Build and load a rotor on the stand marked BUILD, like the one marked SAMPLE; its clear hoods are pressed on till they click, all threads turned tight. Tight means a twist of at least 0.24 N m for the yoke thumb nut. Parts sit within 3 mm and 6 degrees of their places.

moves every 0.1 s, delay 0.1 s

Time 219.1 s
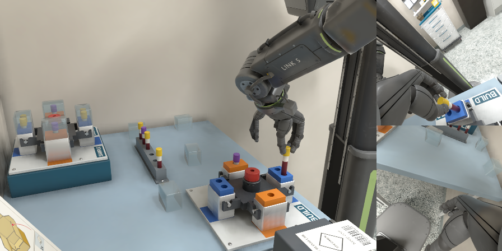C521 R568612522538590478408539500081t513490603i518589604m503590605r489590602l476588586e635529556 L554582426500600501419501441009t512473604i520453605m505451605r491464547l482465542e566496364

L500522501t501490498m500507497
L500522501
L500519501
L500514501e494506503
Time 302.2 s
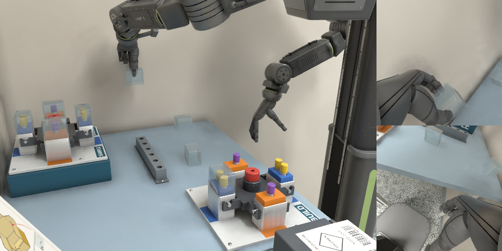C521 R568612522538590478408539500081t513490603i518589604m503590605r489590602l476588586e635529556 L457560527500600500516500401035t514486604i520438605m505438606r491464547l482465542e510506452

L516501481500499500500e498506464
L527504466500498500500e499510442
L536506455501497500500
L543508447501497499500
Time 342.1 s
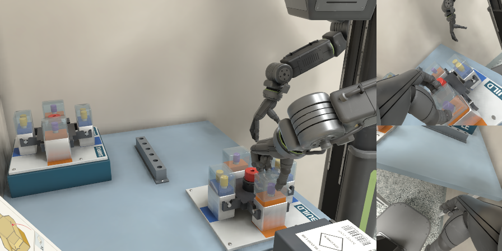C521 R569612522538590478408539500081t513490603i518589604m503590605r489590602l476588586e635530556 L542588406497599510534511407035t513484604i520437606m505437605r491464547l482465543e615517382

L500508499
hold
hold
L499501499
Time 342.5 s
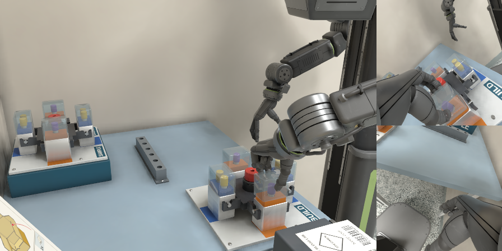C521 R569612522538590478408539500081t513490603i518589604m503590605r489590602l476588586e635530556 L542588406497599510534510407035t512483603i520436606m506436605r491464547l482465543e615517382

L499495499
L499491499
L499490500
L500492501t503477494m499512497
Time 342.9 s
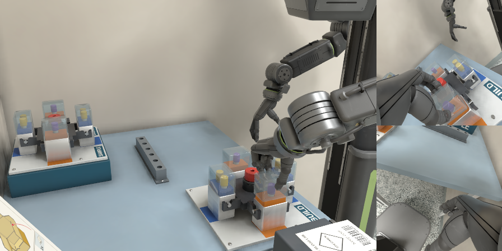C521 R568612522538590478408539500081t513490603i518589604m503590605r489590602l476588586e635530556 L542586405497599510534511407035t511484604i520437606m506437605r491464547l482465543e616516381

hold
hold
hold
hold
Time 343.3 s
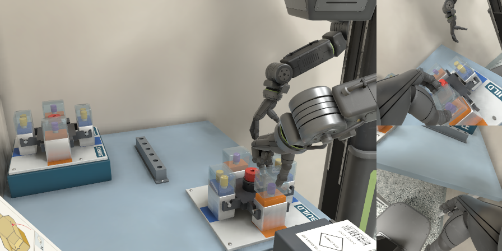C521 R569612522538590478408539500081t513490603i518589604m503590605r489590602l476588586e635530556 L542585405496599511534511407035t512485604i520437606m505437605r491464547l482465543e616516381

L500501500501499500500
L500502500502497500500
L500502500502497501500
L500501500502497501500
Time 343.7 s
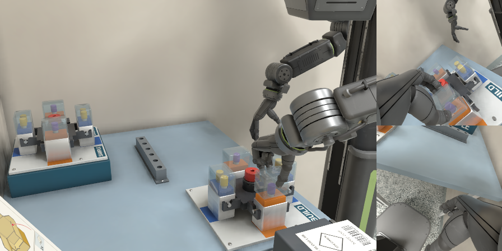C521 R568612522538590478408539500081t513490603i518589604m503590605r489590602l476588586e635530556 L542585405496599512536513408035t512485604i520437606m505437605r491464547l482465543e616516382

L500502500
L500503500
L500504501
L500505501
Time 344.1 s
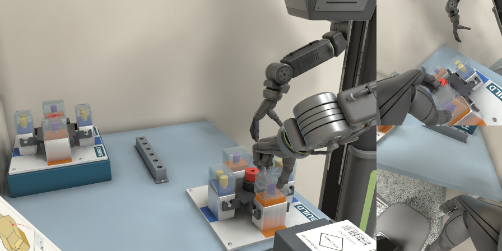C521 R569612522538590478408539500081t513490603i518589604m503590605r489590602l476588586e635530556 L542586405495599513538514408035t512485604i520437606m505437605r491464547l482465543e617517383

L500507501
L500507501
L500507501
L499506501
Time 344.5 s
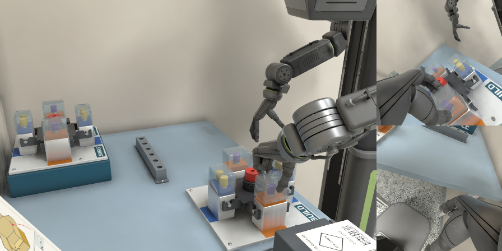C521 R569612522538590478408539500081t513490603i518589604m503590605r489590602l476588586e635530556 L542589405495599513538514408035t512485604i520437606m505437605r491464547l482465543e616518383

L499504501
hold
hold
L500504500t502472492i498514497m500513496
L500508500t504460484i498520494m500519493
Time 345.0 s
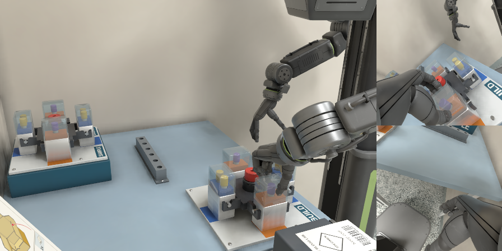C521 R569612522538590478408539500081t513490603i518589604m503590605r489590602l476588586e635530556 L542590405495599513537514408035t512484604i520437606m505437605r491464547l482465543e616519383

L500511500t505459482i498521493m499520492
L500514501t505458481i498523493m499522492
L500516501t506459482i497523493m499522492
L500517501
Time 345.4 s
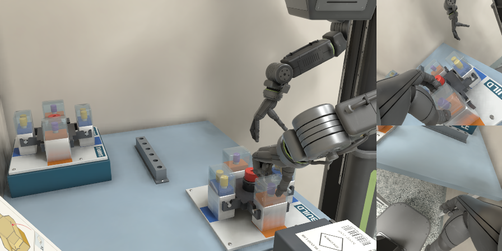C521 R569612522538590478408539500081t513490603i518589604m503590605r489590602l476588586e635530556 L542591405494599513538514408034t511484604i520438605m506437605r491464547l482465543e616519384

hold
hold
L499516500
hold
L500516500
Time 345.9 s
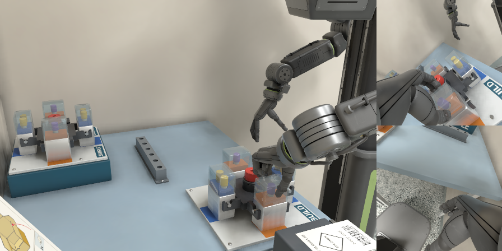C521 R569612522538590478408539500081t513490603i518589604m503590605r489590602l476588586e635530556 L542591405494599513537514408034t512484604i519438605m506438605r491464547l482465543e615520384

hold
L500513500t505463486i498520494m498519493
L500508500t504467489i499518496m499518495
L500503500t504469490i499517496m499516495
L499499500t504471492i499516497m500515496
L500495500t503473493i498515497
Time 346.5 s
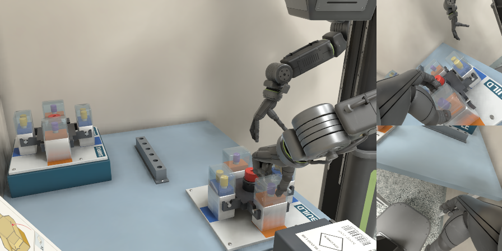C521 R569612522538590478408539500081t513490603i518589604m503590605r489590602l476588586e635530556 L542590405495599513537514408034t512484604i520438605m506437605r491464547l482465543e616519384

L500493500t503473493m499514496
L500493501t503474493
L499494501i499513497m499512496
Lt503474493
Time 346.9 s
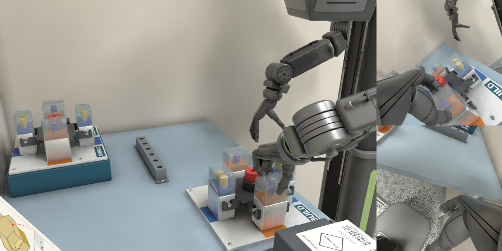C521 R569612522538590478408539500081t513490603i518589604m503590605r489590602l476588586e635530556 L542589405495599513538514408035t512486604i520438605m505438605r491464547l482465543e617518383

Li499512497
hold
hold
L500502502t502477495i499511498m500510498
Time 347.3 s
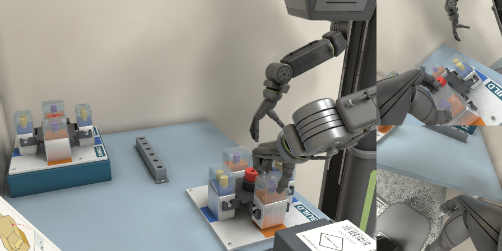C521 R568612522538590478408539500081t513490603i518589604m503590605r489590602l476588586e635530556 L542588405495599513538514408035t512486604i520438605m505438605r491464547l482465543e616518383

L500504502t501479495i499510498
L500505502t501480496i499509498m500509498
L500504502t501481496
Lt501482496i500509498m500509497
